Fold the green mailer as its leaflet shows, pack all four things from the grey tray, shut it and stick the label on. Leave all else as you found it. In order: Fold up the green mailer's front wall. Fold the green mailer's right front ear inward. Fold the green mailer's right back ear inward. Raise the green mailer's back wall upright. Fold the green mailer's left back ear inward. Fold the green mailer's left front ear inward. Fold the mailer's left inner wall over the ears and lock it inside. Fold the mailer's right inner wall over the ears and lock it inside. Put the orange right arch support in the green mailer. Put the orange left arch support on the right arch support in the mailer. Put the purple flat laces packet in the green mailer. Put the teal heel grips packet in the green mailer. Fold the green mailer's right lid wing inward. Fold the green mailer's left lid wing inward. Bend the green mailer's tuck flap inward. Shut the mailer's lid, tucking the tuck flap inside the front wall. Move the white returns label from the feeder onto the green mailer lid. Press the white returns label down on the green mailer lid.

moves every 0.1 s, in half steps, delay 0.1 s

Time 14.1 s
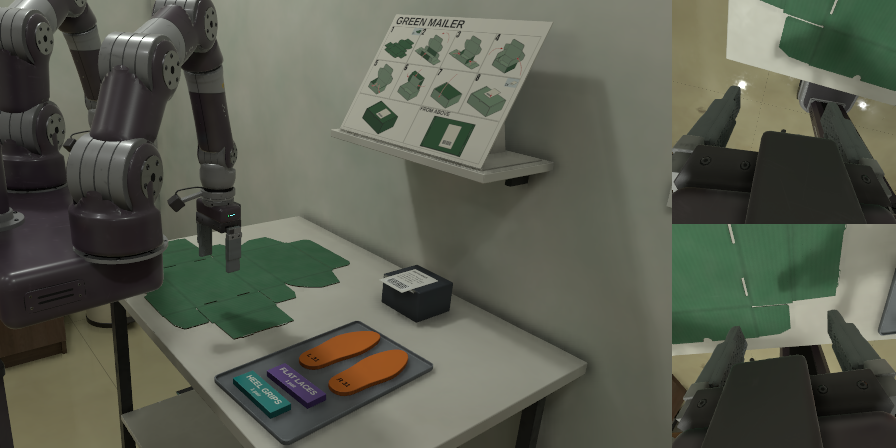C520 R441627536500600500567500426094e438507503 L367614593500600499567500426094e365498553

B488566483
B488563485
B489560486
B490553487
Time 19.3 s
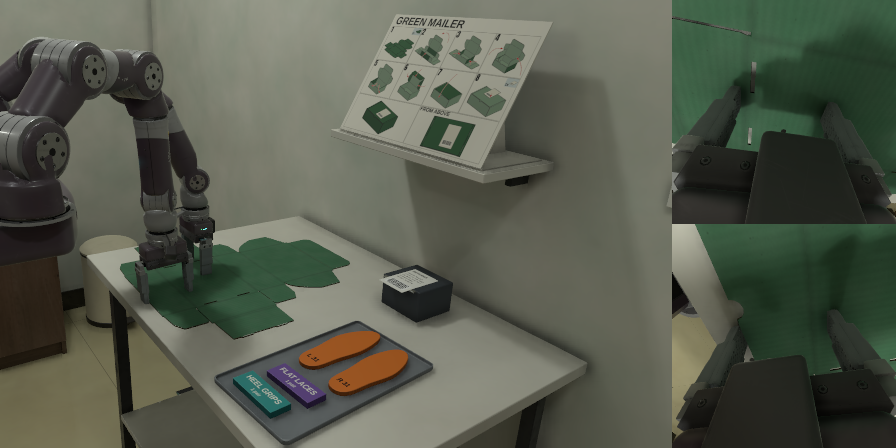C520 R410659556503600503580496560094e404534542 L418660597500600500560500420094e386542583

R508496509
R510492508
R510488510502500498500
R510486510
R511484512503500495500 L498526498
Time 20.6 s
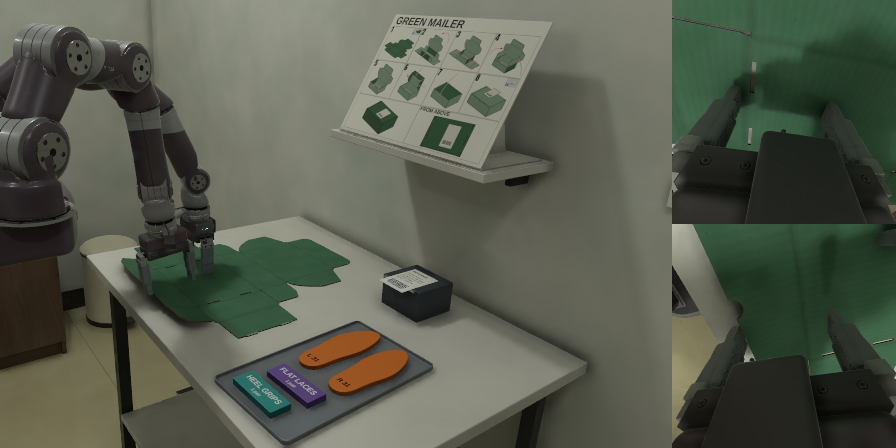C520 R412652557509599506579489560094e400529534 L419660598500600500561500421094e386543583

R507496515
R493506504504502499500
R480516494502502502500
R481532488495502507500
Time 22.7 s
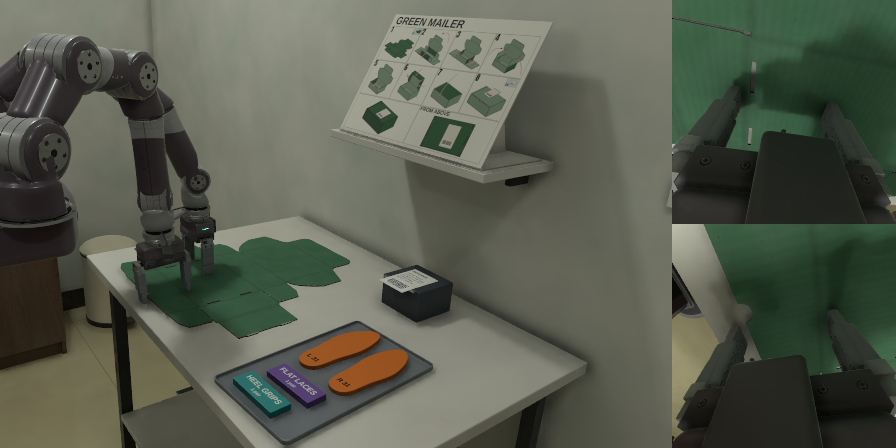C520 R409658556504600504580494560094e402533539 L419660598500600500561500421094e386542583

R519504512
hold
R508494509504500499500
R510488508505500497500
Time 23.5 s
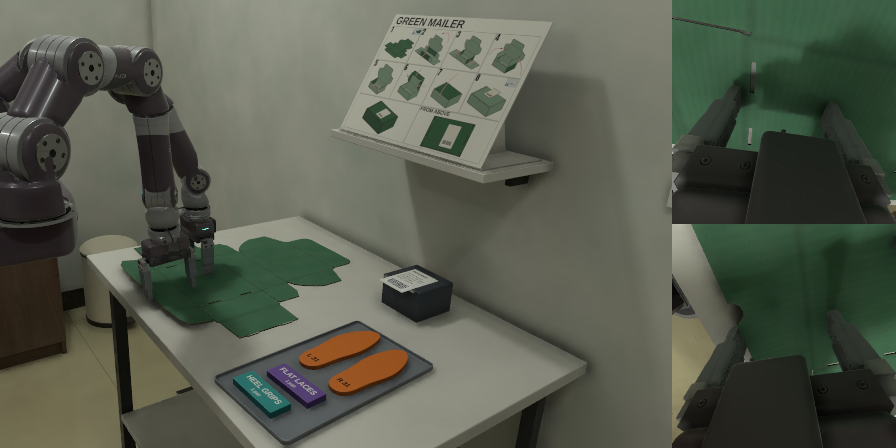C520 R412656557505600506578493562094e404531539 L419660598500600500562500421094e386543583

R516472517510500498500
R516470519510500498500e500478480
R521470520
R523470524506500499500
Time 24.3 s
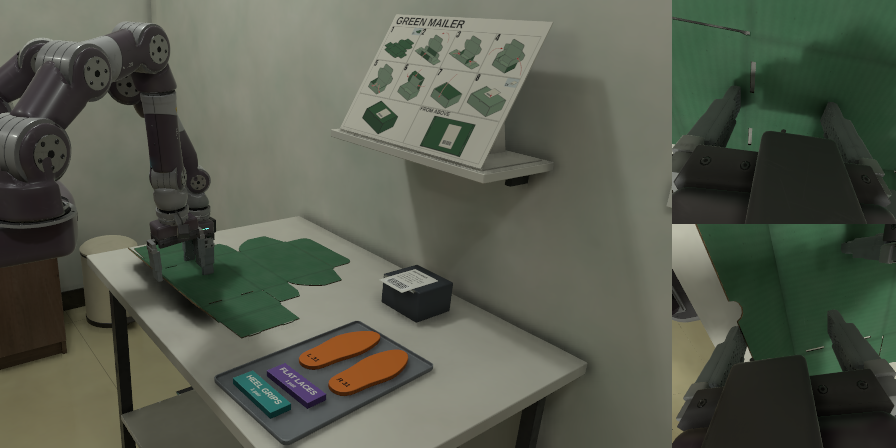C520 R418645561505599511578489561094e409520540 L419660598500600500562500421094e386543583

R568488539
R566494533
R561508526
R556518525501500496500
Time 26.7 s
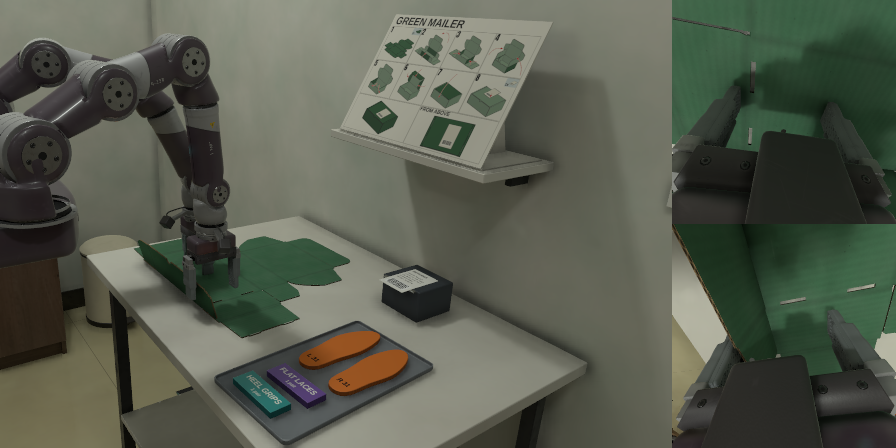C520 R439651544501600501578499563094e429526532 L419660598500600500562500421094e386543583

R552520505
R548508541
R536502562
R521500571
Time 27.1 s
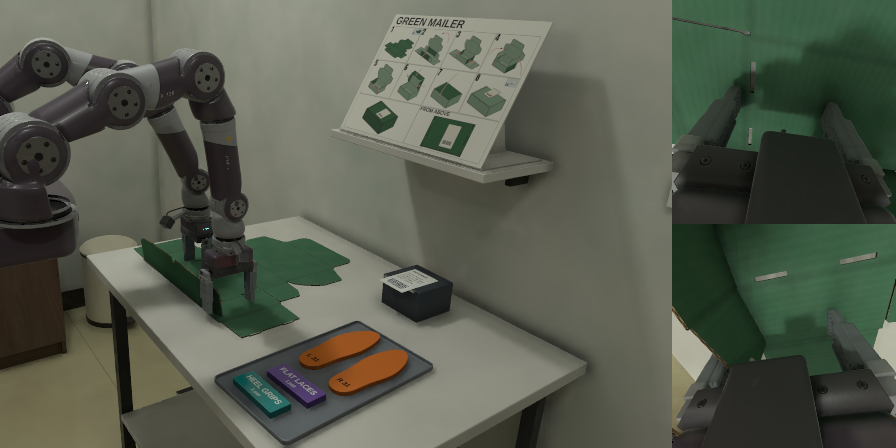C520 R449655543500600500578500563094e435532529 L419660598500600500562500421094e386542583

R499500572500500500500
R480500570
R461500557
R446500542
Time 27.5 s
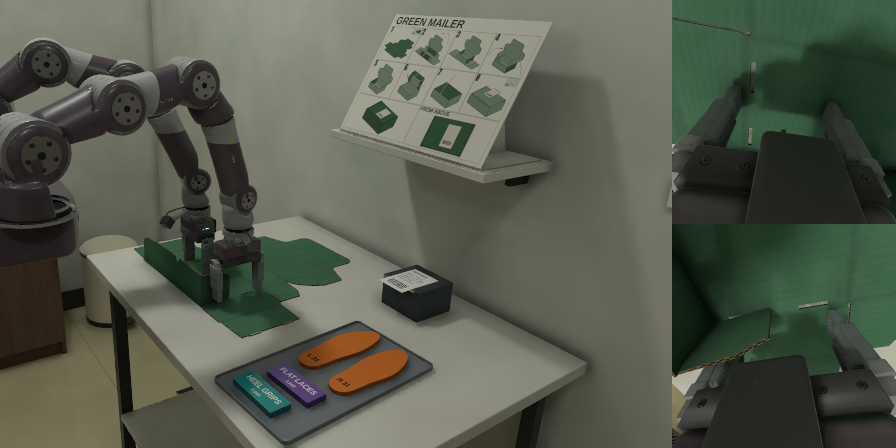C520 R450656557500600500577500563094e431535535 L419660598500600500562500421094e386542583

R433500522
R432500508
R455500499
R489498498500502500500
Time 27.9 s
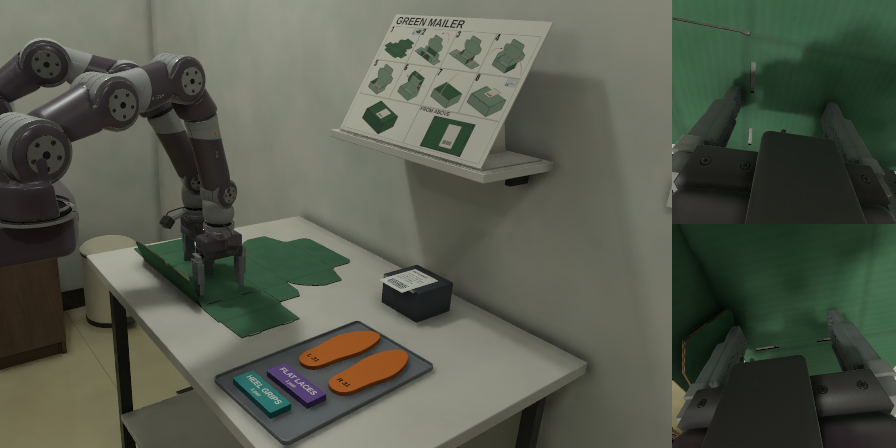C520 R438656563500600500578500563094e423534541 L419660598500600500562500421094e386543583

R540502496500514502500
R582500491502524500500
R596494471504530499500
R589488458503534497500
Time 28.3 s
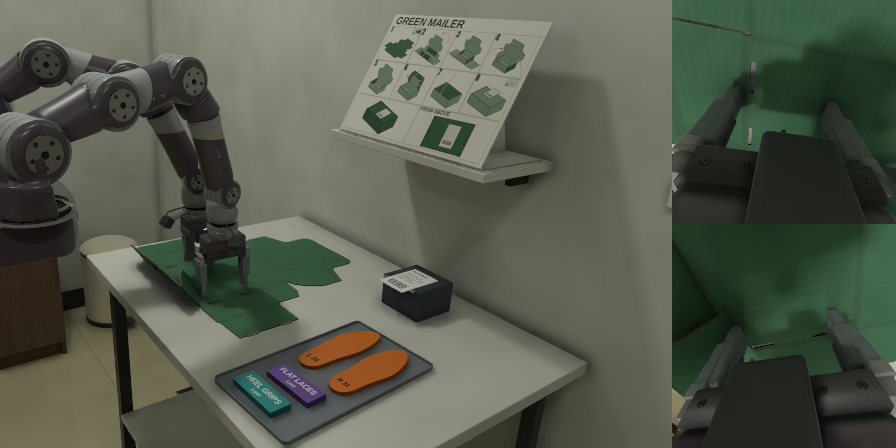C520 R444655562500600500583500556094e427535539 L419660598500600500561500421094e386542583

R567490467503536497500
R544494486506538499497
R531498500506538501500
R524502507504538501496
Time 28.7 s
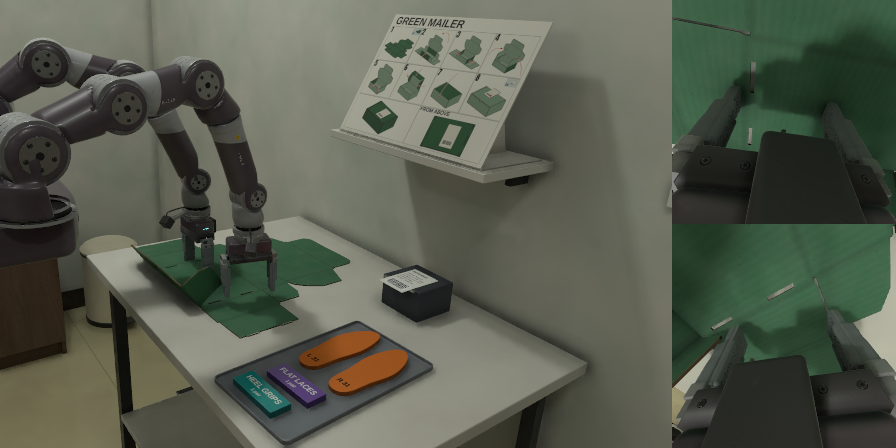C520 R458654556501600504595497533091e435535531 L419660598500600500561500421094e386542583

R520504508504536501500
R519502510504536501496
R519502510506536501500
R521502510507538503496
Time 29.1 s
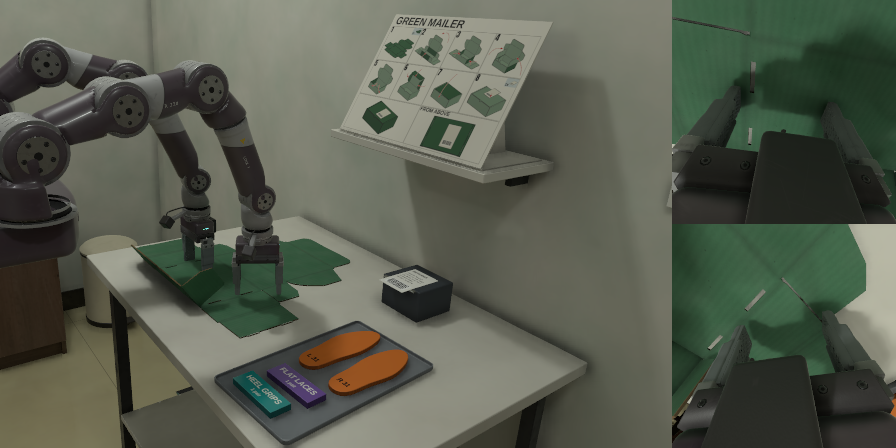C520 R463654557502600507600498506083e437537530 L419660598500600500561500421094e386542583

R520504508505538503500
R521502510505538503496
R519502510506536501500
R519502510506536501496
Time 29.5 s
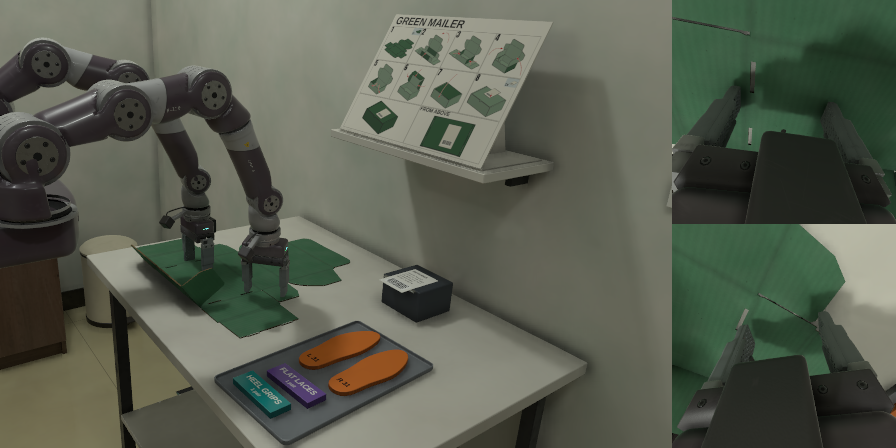C520 R467655559502599510598500478075e439539529 L419660598500600500561500421094e386542583

R521504510504536501500
R521502510504536501496
R521502510506536501500
R520502508507538503496
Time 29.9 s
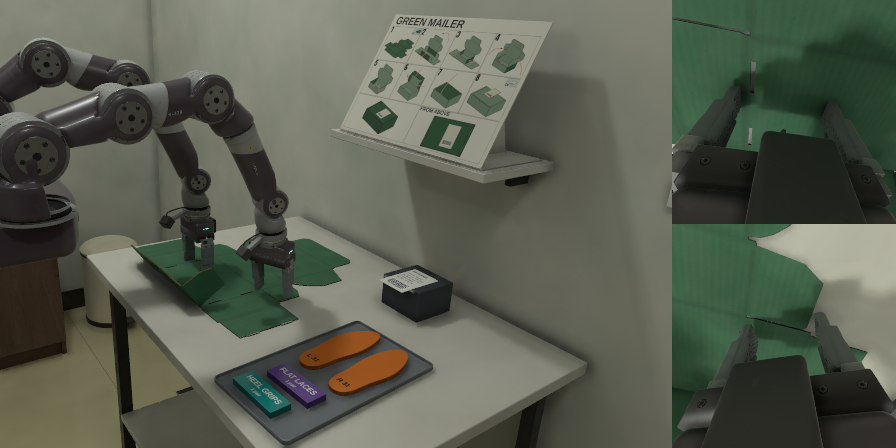C520 R472655561504599513588502453067e440541528 L419660598500600500561500421094e386542583

R521502510507538503500
R521502510504536501493
R518506508504530501500
R513512505504524501500
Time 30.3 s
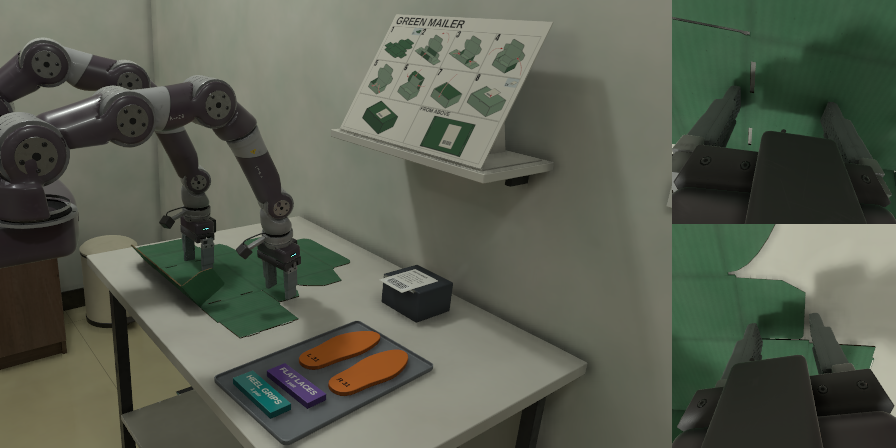C520 R476656563507598516572506431056e441543528 L419660598500600500561500421094e386542583

R507514505502516500500
R503514503500506500500
hold
R498506500
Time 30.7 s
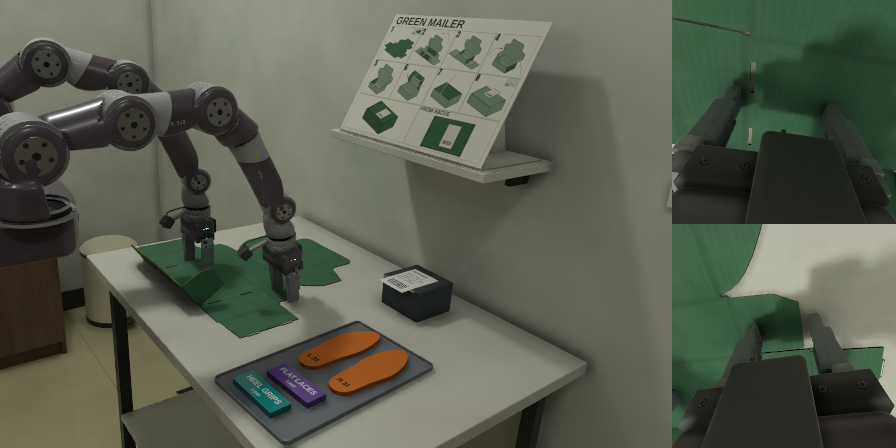C520 R478658564508598517563508423056e442546528 L419660598500600500561500421094e386542583

hold
hold
R495504505
R490502510
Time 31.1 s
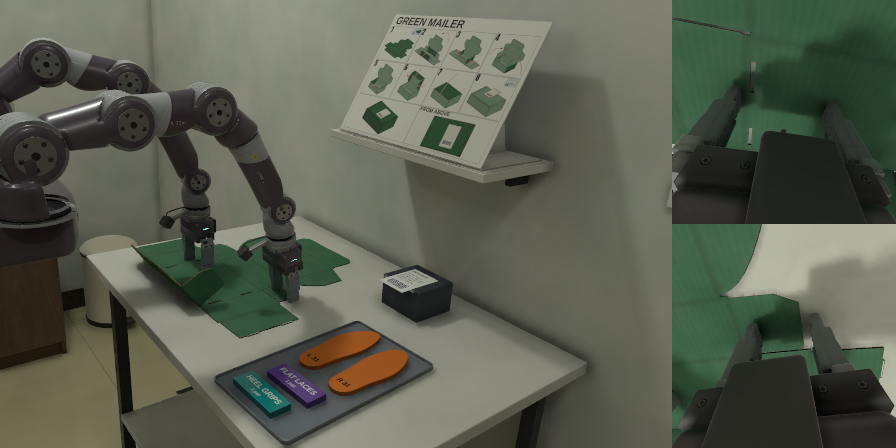C520 R478658564509598517563507422056e441546528 L419660598500600500561500421094e386543583

R488502513
R492500510
R495500507
hold
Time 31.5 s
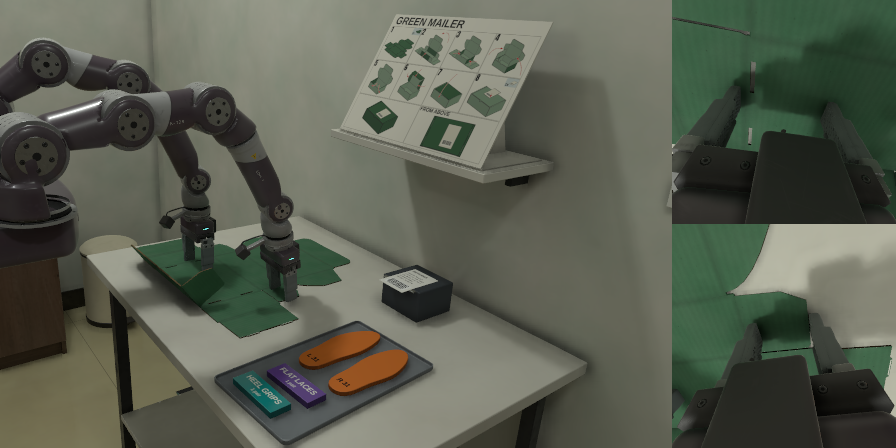C520 R476658565509598516563507423057e441546529 L419660598500600500561500421094e386542583

R499498504
R499492504
R499486504
R497482505502502500500
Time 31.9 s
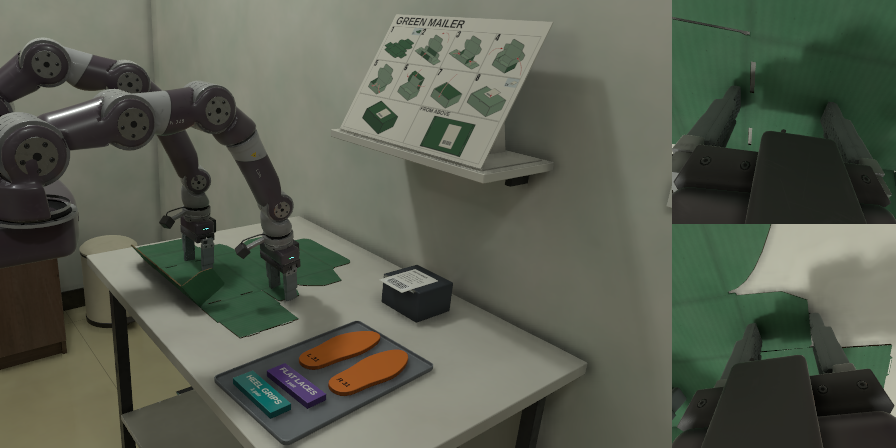C520 R476657565508598516563508423057e440545529 L419660598500600500561500421094e386542583

R497480507
R495478507
R494474509
R490472512
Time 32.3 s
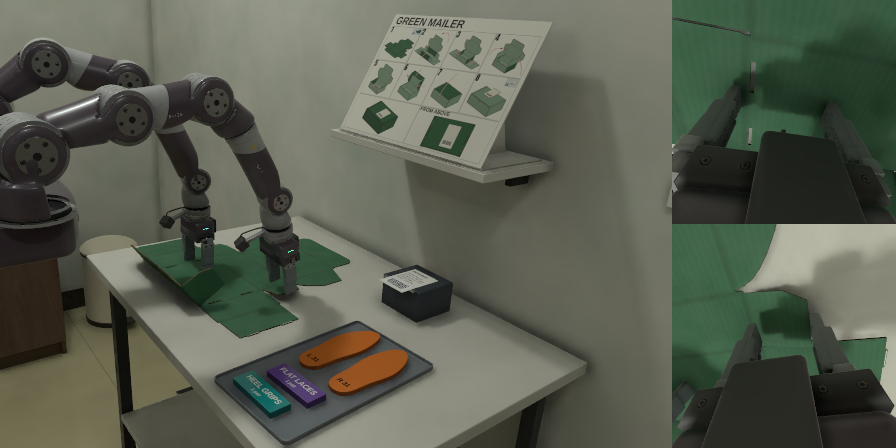C520 R476653566509598517562508422057e440542529 L419660598500600500561500421094e386542583

R489472515
R487474517
R486474519
R482476522
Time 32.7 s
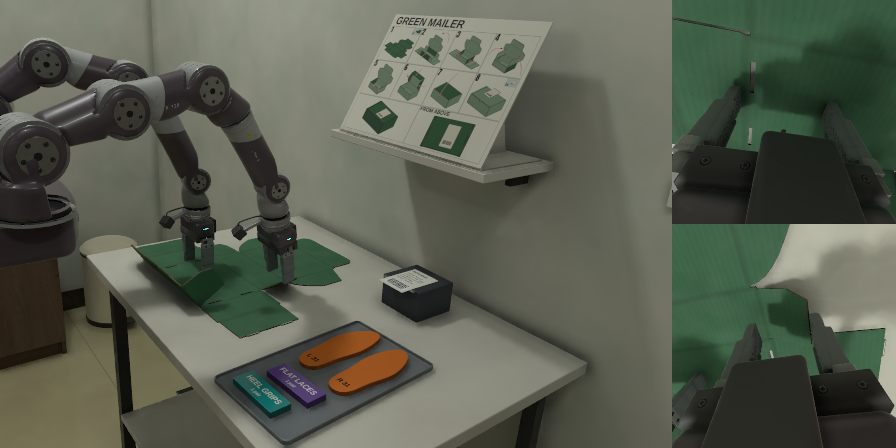C520 R474647568509598517562507422057e438537530 L419660598500600500561500421094e386543583

R481478525
R484482522500496502500
R509490492498488500500
R536498460497480497476
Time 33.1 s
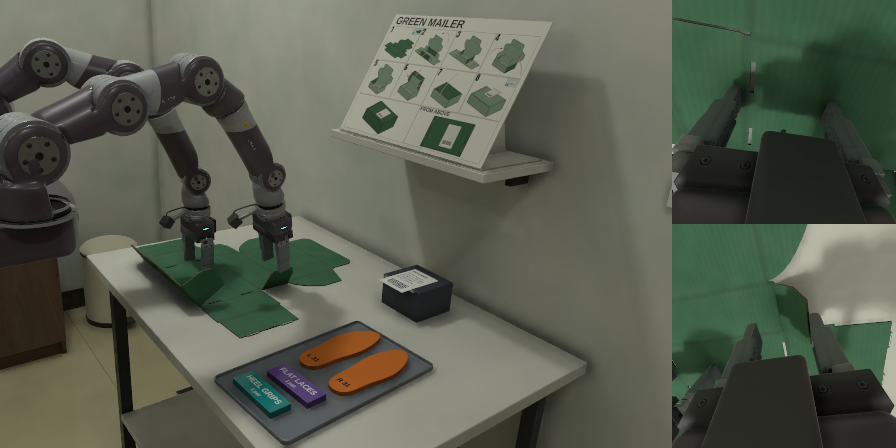C520 R471642572509598516564507423056e435533531 L419660598500600500561500421094e386543583

R551508442495476497500
R549522442493474497471
R541538454491472496500
R531552465491472496487
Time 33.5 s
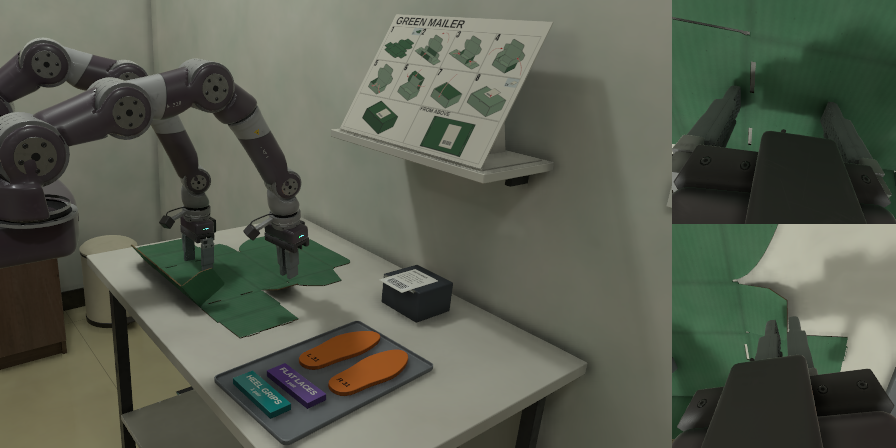C520 R481646560508599514576503436013e440535526 L419660598500600500561500421094e386542583

R517558482493476495500
R503556495495476495500
R493530508497478495500
R491498514497480497500
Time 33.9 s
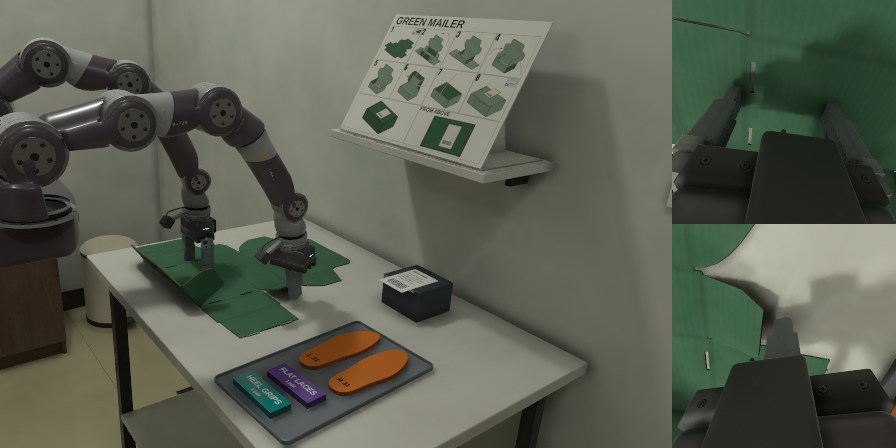C520 R484657557509599511587498451000e444545525 L419660598500600500561500421094e386542583

R491476514498484498500
R488472513498484498500
R487470515500482498500
R484470520498478498500
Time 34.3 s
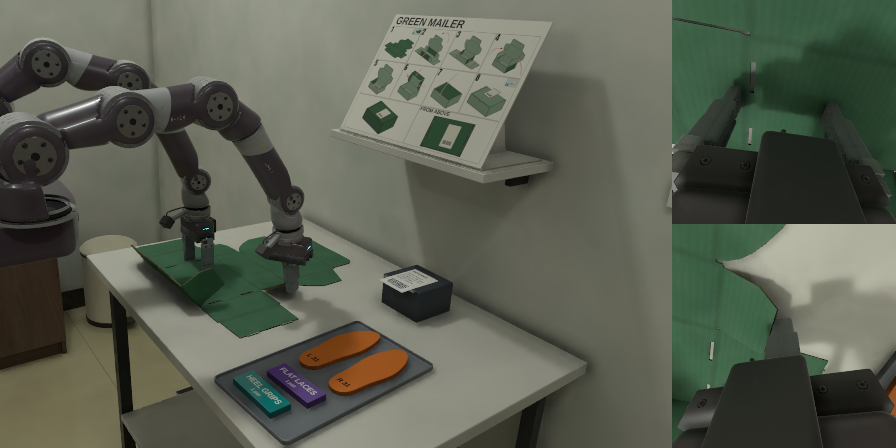C520 R482652560509599510593495462000e442543526 L419660598500600500561500421094e386542583

R476474530497472497500
R468478540497468497500
R459484548496466499500
R462486551495466497500
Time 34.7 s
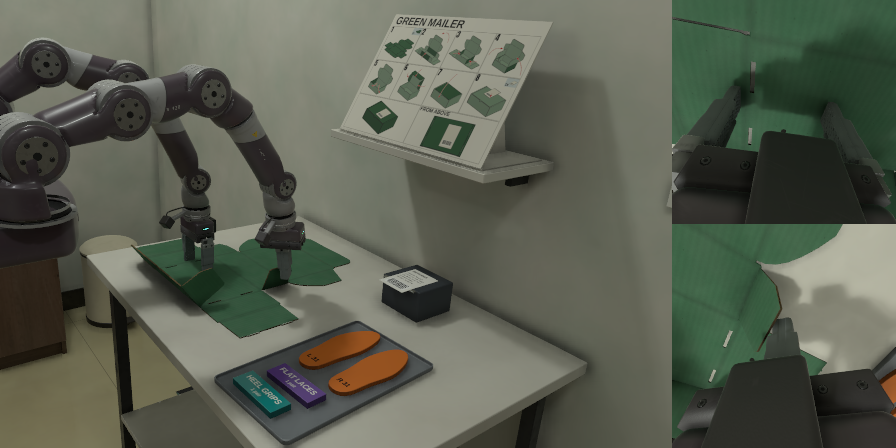C520 R477647566509599511598492482000e439538529 L419660598500600500561500421094e386543583

R465490546497466497500
R466494544497466497500
R466504544497466497500
R466516544497466497500
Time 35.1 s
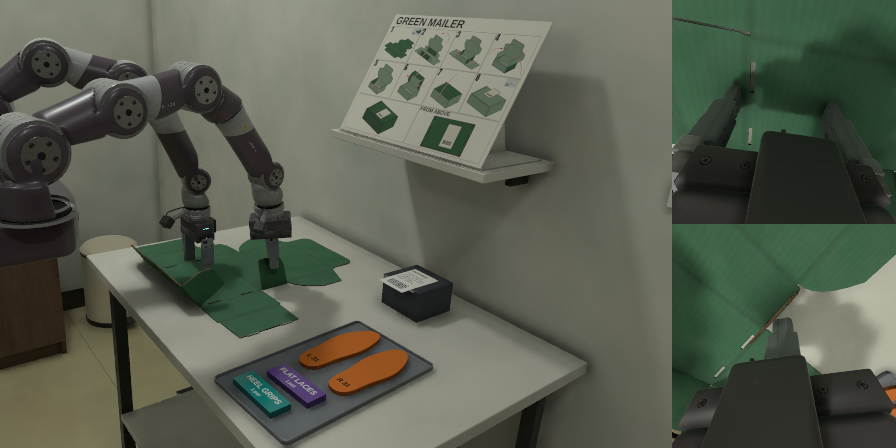C520 R469645576510599510599490507000e433537534 L419660598500600500561500421094e386542583

R468528540498466498500
R473536534498464498500
R479544527497466497500
R486546519497468497500
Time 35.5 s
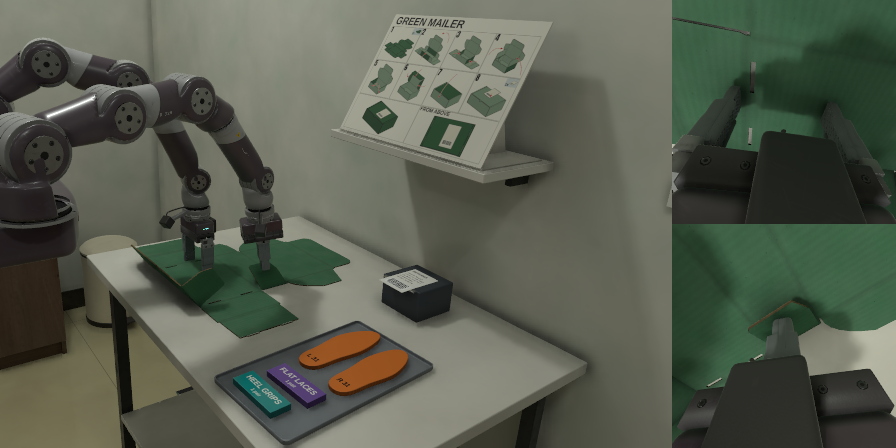C520 R463651584509599510594488533000e429543540 L419660598500600500561500421094e386542583

R492530510500480498500
hold
hold
R514462481500492498500
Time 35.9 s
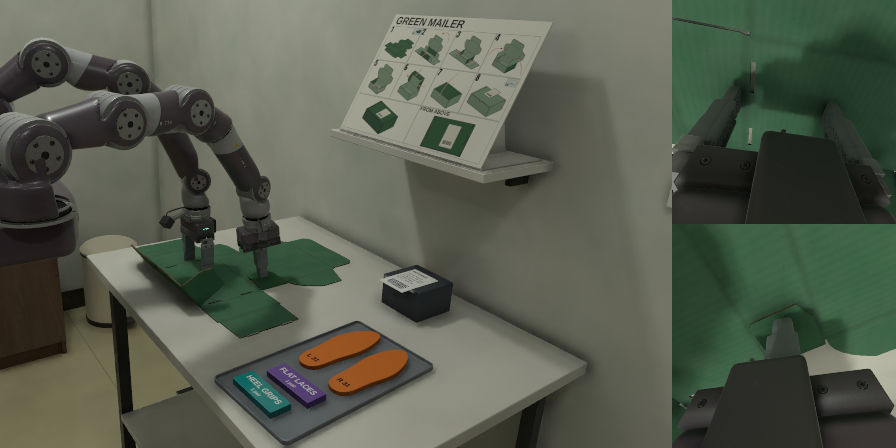C520 R462656586509599510589487544000e428549542 L419660598500600500561500421094e386542583

R530428461499482496514
R544426448499478494500 L493526497
R547450443497480495540
R546484447495484497532
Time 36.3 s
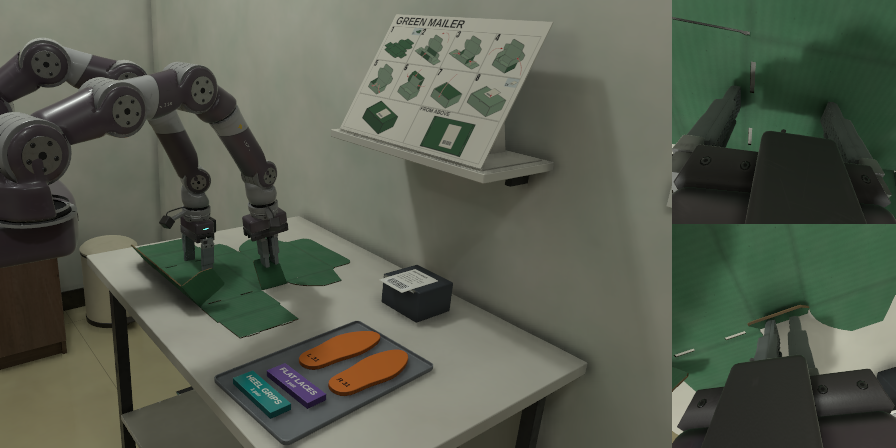C520 R468644577512599511582484555028e431538537 L419660598500600500561500421094e386543583

R539516461495488497540
R509550494
R478564523498498498516
R465550518
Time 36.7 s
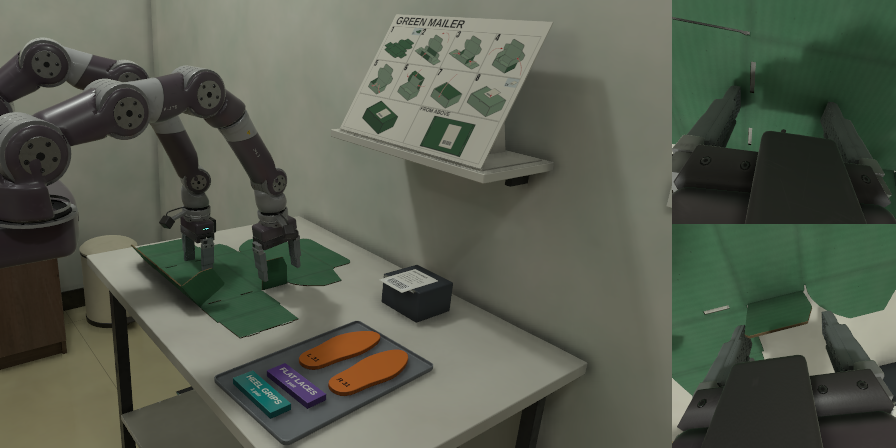C520 R473650572512599510578485561092e435539533 L419660598500600500561500421094e386542583

R469520496500500500500
R471494480500500502500
R466484473497500505500
R463478469493500508500
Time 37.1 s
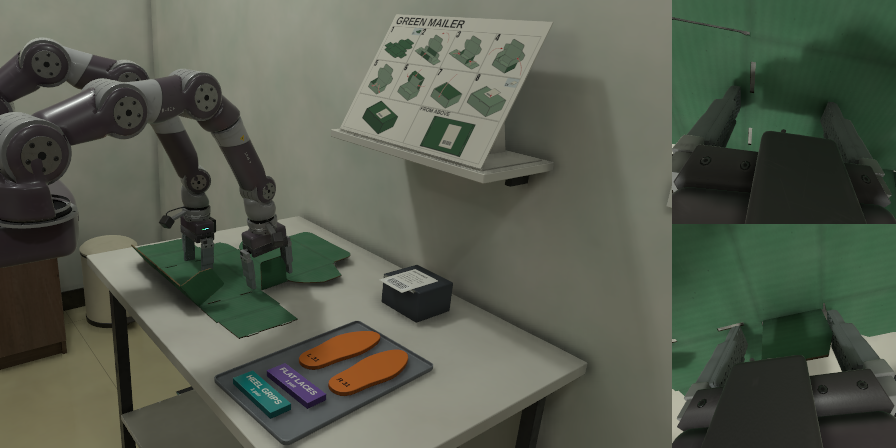C520 R467652572513599510577484561094e433541536 L419660598500600500560500420094e386542583

R503500503500500500500 L500500502
hold
hold
hold
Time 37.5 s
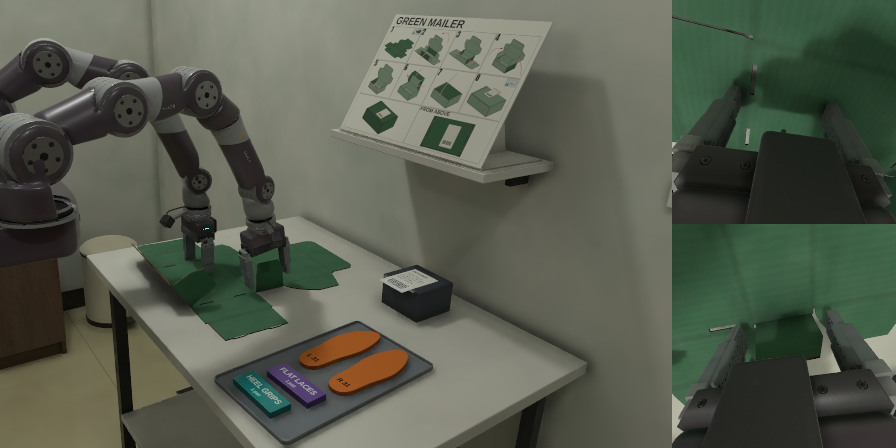C520 R467652572512599510578485561092e432539535 L419660598499600500560500420094e386542583

hold
hold
R497502497500504500500 L500506498
R497504495500508500500 L500510498
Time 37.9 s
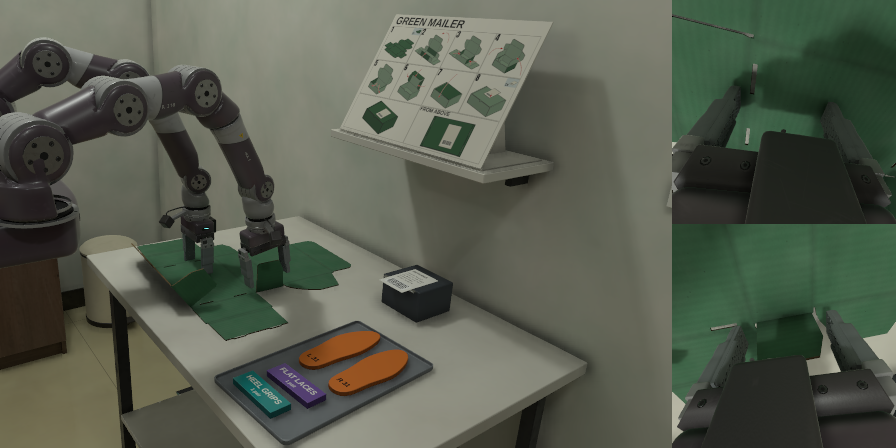C520 R467652571512599510578485561092e432539535 L419660598499600500560500420094e386542583

R497504495500510498500 L500516498
R497504495500508498500 L500520498
R492504491 L498522498
R487504488500502502500
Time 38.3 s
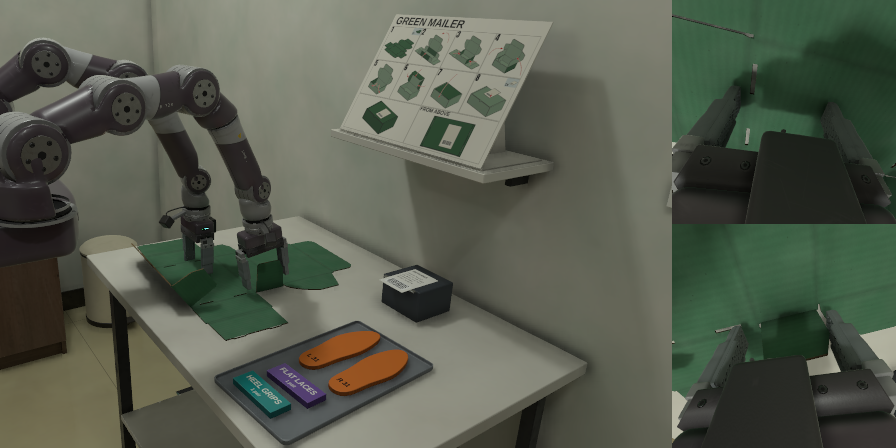C520 R466653570514599509581484556092e432539536 L419660598500600500560500420094e386542583

R476498483
R466492477495500505500
R462484473493500508500
R466476477495500507500
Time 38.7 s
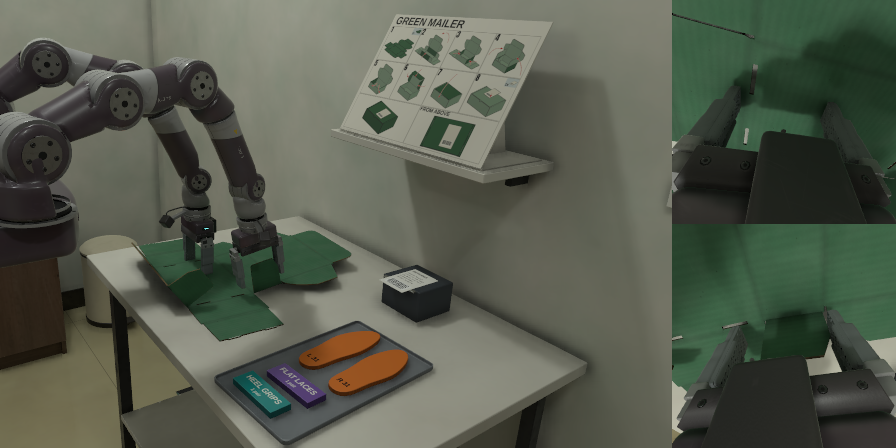C520 R462651567513599509582485556093e431535535 L419660598499600500559501419094e386542583

R510506508502500498500 L500500502500500500500
R522520516
hold
hold
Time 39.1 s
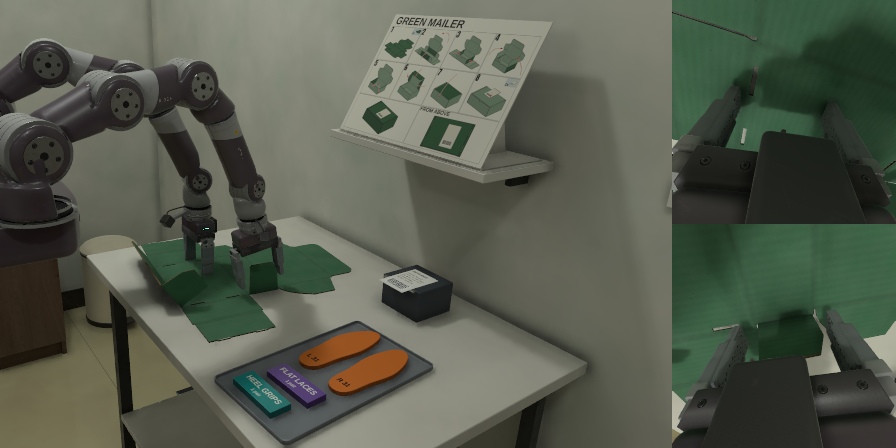C520 R463651568513599509582484556092e431536535 L419660598499600500559500419094e386542583

hold
hold
hold
R499502496500502500500 L497496488500508500500
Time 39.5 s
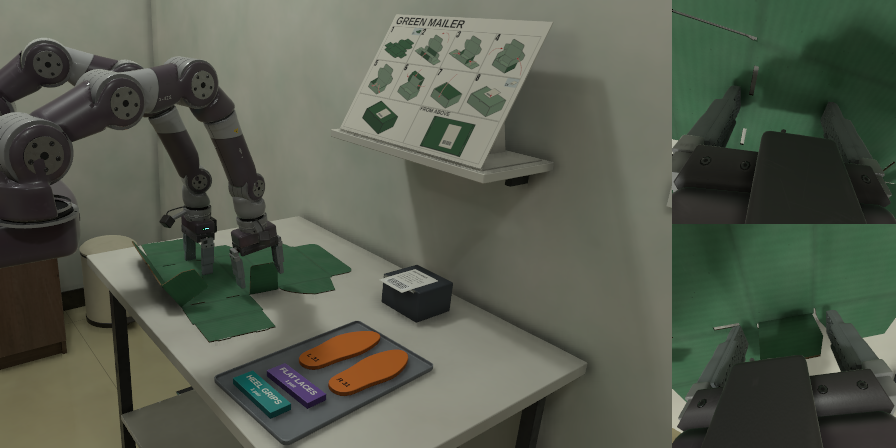C520 R463651568513599509581484556092e431535535 L419660598499600500559500419094e386542583

R499504494500506500500 L497494478500514498500
R499504494500508500500 L497496474502516498500
R499502494500508500500 L493502479502512498500
R499504494500506500500 L495506487500508500500
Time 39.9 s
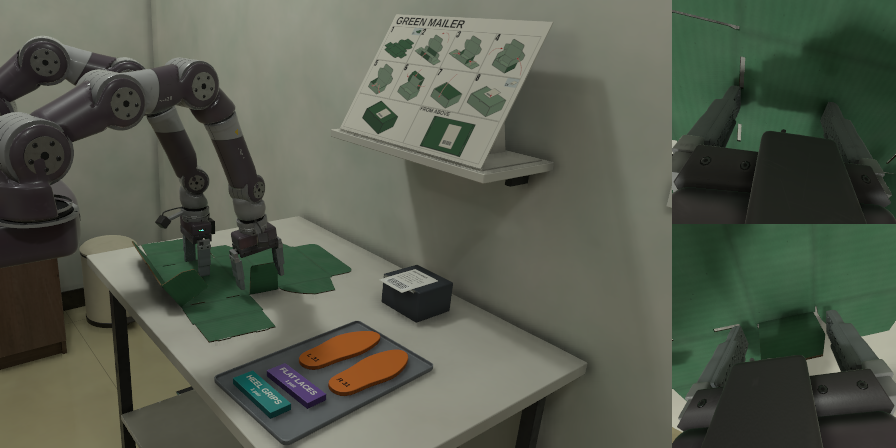C520 R463652567514599509584484552092e431535535 L419660594500600500552500414094e386541581

R497504495500506500500 L499510496
R492500493 L500514498
R488496492 L500518498
R483490489498500502500
